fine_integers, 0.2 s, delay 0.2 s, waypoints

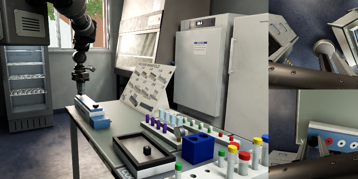R 592 -10 96, 0 0 -100, -39 -92 0, 26. L 504 384 452, 0 0 -100, 0 -100 0, 110. Base. Camera -502 -669 362, 94 28 -20, 29 -96 0
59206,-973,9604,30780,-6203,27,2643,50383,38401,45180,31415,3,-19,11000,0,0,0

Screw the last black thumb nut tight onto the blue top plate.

59020,-733,9656,23953,-20271,22,1660,50295,38436,45206,31413,10,-9,11000,-5,0,7
